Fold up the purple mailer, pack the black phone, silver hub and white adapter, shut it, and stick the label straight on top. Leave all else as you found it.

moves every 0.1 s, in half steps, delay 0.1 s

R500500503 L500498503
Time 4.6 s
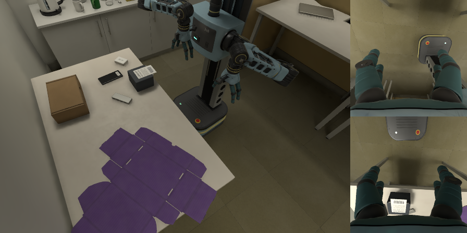C553 R518666496500600500561500420112t519434631i519566631m481566631r481434631e465623550 L571673424500600500439500580112t519566631i519434631m481434631r481566631e639652433

B501502500
B503507499
B507514498
B510522498
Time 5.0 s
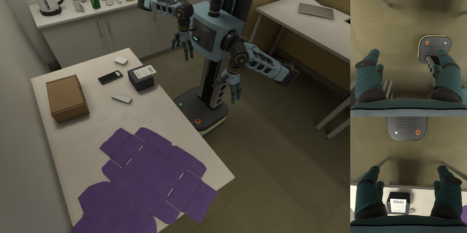C553 R518666495500600500560500420112t519434631i519566631m481566631r481434631e466623549 L571673422500600500440500580112t519566631i519434631m481434631r481566631e639652432

B514530497
B517536496
B520542495
B522547495
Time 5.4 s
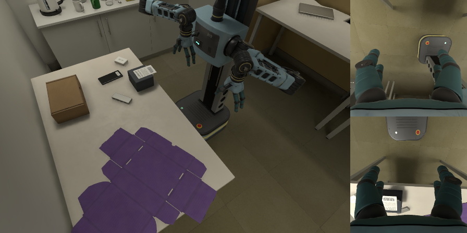C553 R521666478500600500559500420112t519434631i519566631m481566631r481434631e469623533 L573673405500600500440500580112t519566631i519434631m481434631r481566631e641652414

B524552495
R503498500 L503500500 B526557494
B528561494
B529563493
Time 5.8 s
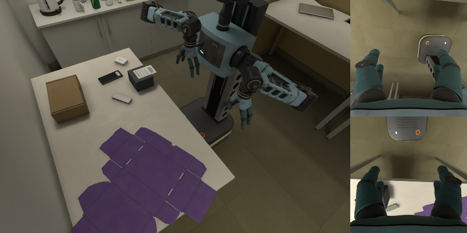C553 R525666457500600500558500419112t519434631i519566631m481566631r481434631e473623516 L576673383500600500442500581112t519566631i519434631m481434631r481566631e644652395

B530565493
B531566493
B532567493
B531566493
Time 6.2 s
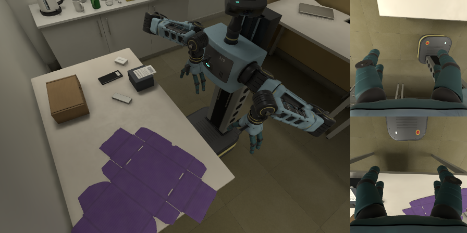C553 R529666428500600500557500418112t519434631i519566631m481566631r481434631e479623488 L579673353500600500443500582112t519566631i519434631m481434631r481566631e647652364

B530565493
B529563494
B528560494
B526556494
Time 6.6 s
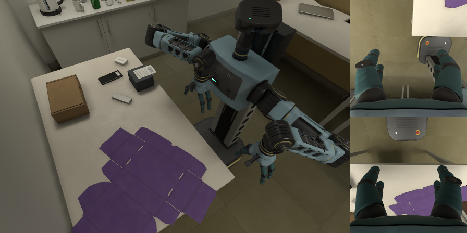C553 R534666396500600500555500416112t519434631i519566631m481566631r481434631e485623454 L582673320500600500445500584112t519566631i519434631m481434631r481566631e650652326

B524552494
B522547495
B519541496
B516534496
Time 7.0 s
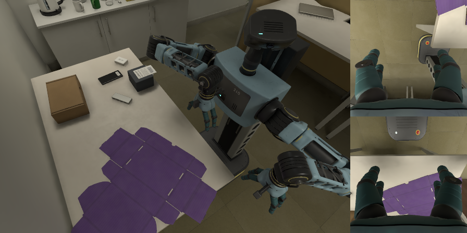C553 R536666377500600500554500416112t519434631i519566631m481566631r481434631e488623438 L583673301500600500446500584112t519566631i519434631m481434631r481566631e651652307

B513528497
B510521498
B507514499
B503506499
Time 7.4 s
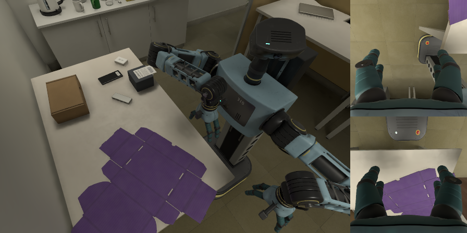C553 R537666365500600500553500415112t519434631i519566631m481566631r481434631e490623426 L584673289500600500447500585112t519566631i519434631m481434631r481566631e652652293

hold
hold
hold
hold
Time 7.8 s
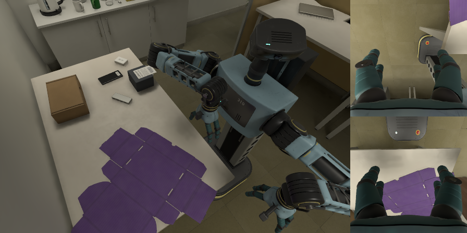C553 R537666365500600500553500415112t519434631i519566631m481566631r481434631e490623424 L584673289500600500447500585112t519566631i519434631m481434631r481566631e652652291

hold
R500492503e500494500 L500492503e500494500
R501480504e500482500 L501478504e500480500
R501462504e500464500 L501462504e499464498
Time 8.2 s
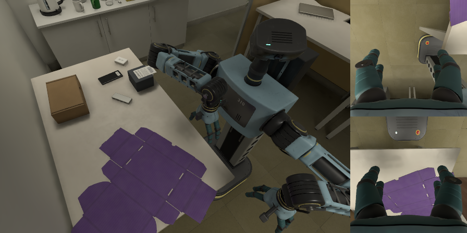C553 R537666365500600500553500415112t519434631i519566631m481566631r481434631e490623424 L584672288500600500447500585112t519566631i519434631m481434631r481566631e652652291

R501446502e502450499 L501446502e499450498
R501434502e502442499 L501434502e495444496
R500434503e502440499 L500432503e495440496
R501436504e500440500 L501434504e496440498
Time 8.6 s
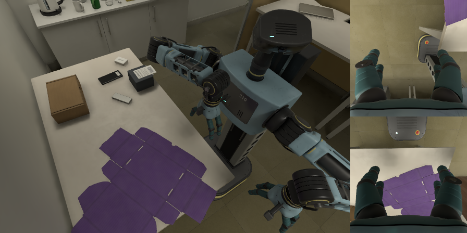C553 R537657365500600500553500415112t519434631i519566631m481566631r481434631e490616424 L584664288500600500447500585112t519566631i519434631m481434631r481566631e652645291

R501438504e500440500 L501438504e499440498
R502440503e500442500 L501440504e500440500
R501444502e502444499 L501444502e500444500
R501448502e499448498 L501448502e500446500
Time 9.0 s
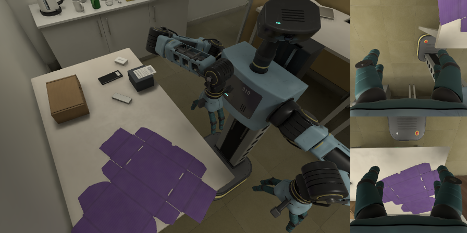C553 R537647365500600500553500415112t519434631i519566631m481566631r481434631e490606424 L584654288500600500447500585112t519566631i519434631m481434631r481566631e651636291

R500452503e499448498 L501450502e501446502
R500462503e497454500 L500460503e505450504
R500476503
L501488504
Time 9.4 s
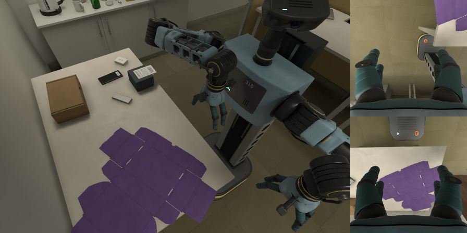C553 R537640365500600500553500415112t519434631i519566631m481566631r481434631e490598424 L584647288500600500447500585112t519566631i519434631m481434631r481566631e652627291

hold
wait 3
L500498503
L497502500501498502500
L495506496501494504500
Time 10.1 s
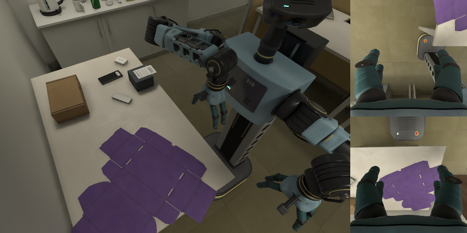C553 R537639365500600500553500415112t519434631i519566631m481566631r481434631e490596424 L584646288500600500447500585112t519566631i519434631m481434631r481566631e652625291

L491510492502490506500e500510503
L489516488500486507500e498518501
L484520485502482509500e497524500
L478528481503478510500e494528499
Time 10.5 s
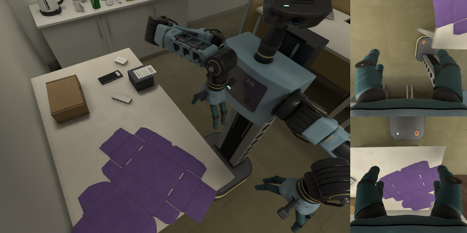C553 R537639365500600500553500415112t519434631i519566631m481566631r481434631e490596424 L582648286497600501442497582112t519566631i519434631m481434631r481566631e652627292

L472532479505476514500e492530499
L466538478506474515500e489536498
L459542479506474515500e488540497
L452546479508474517500e482542496
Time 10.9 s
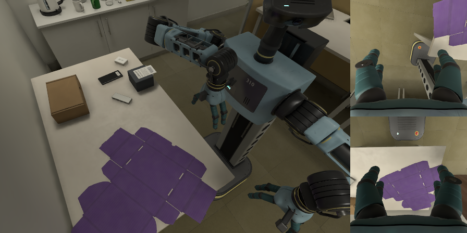C553 R537639365500600500553500415112t519434631i519566631m481566631r481434631e490596424 L578653283491600503434491574112t519566631i519434631m481434631r481566631e651631292

L441550482506474518500e475544494
L432554486506476518500e470548493
L423556491505478516500e462548489
L413556498505482516500e452546486
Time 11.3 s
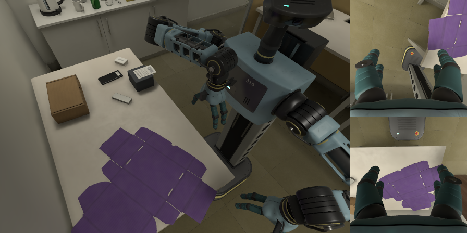C553 R537639365500600500553500415112t519434631i519566631m481566631r481434631e490596424 L568662279480598506424481562112t519566631i519434631m481434631r481566631e646639290

L405554504502484516500e445542484
L397550510499486516500e440538483
L394544515496490515500
L391540522494494515500e428522482
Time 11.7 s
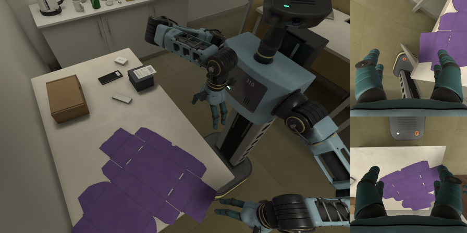C553 R537639365500600500553500415112t519434631i519566631m481566631r481434631e490596424 L552671279473596505420474555112t519566631i519434631m481434631r481566631e637645287

L391534525491496512500e426510478
L395530527488498511500e424502480
L401524525484500509500e429490479
L410520523480502510500e436482481
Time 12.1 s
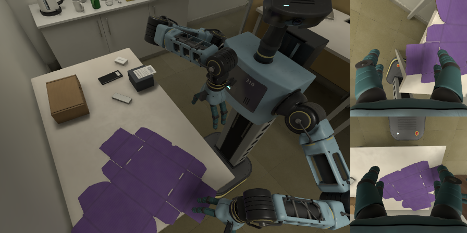C553 R537639365500600500553500415112t519434631i519566631m481566631r481434631e490596424 L537677282468595502421472554112t519566631i519434631m481434631r481566631e628647285

L417516520479504508500e438474481
L426512516476504508500e442468483
L437510510478504507500e449468486
L446506505478504507500e454468489
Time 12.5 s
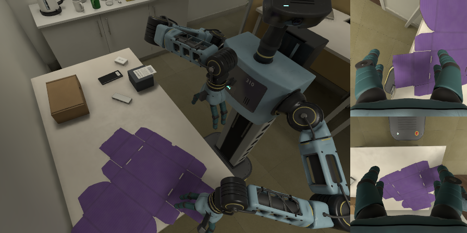C553 R537639365500600500553500415112t519434631i519566631m481566631r481434631e490596424 L521680285464593490423476559112t519566631i519434631m481434631r481566631e615642281

L456504501479504506500e463468491
L464502499481502504500e467470493
L473500498482502503500e474476495
L482498496485502504500e482478496
